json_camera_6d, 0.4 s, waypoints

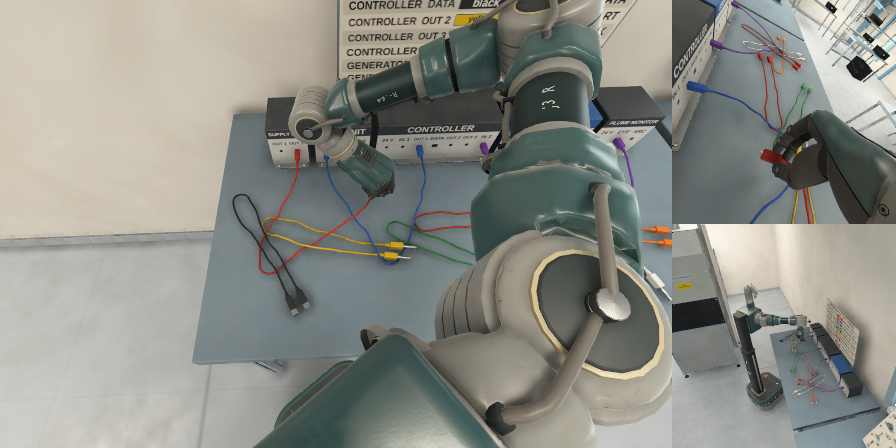R 82 -81 668, 9 40 91, 93 30 -22, 7, tips 14 34 124, 24 56 126, 5 55 125, -10 42 56, -22 42 51. Base. Head -37 60. Camera 1441, 0 -49 -87
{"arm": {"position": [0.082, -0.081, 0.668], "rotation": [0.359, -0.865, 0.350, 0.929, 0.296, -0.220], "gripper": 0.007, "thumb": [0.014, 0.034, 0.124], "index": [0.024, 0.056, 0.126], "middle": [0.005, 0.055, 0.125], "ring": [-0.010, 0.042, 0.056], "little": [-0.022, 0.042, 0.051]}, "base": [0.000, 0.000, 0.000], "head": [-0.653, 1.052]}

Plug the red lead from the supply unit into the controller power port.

{"arm": {"position": [0.129, -0.107, 0.707], "rotation": [-0.021, -0.925, 0.379, 0.999, -0.038, -0.038], "gripper": 0.000, "thumb": [0.016, 0.051, 0.119], "index": [0.022, 0.047, 0.122], "middle": [0.005, 0.047, 0.121], "ring": [-0.011, 0.043, 0.056], "little": [-0.021, 0.042, 0.051]}, "base": [0.000, 0.000, 0.000], "head": [-0.652, 1.051]}
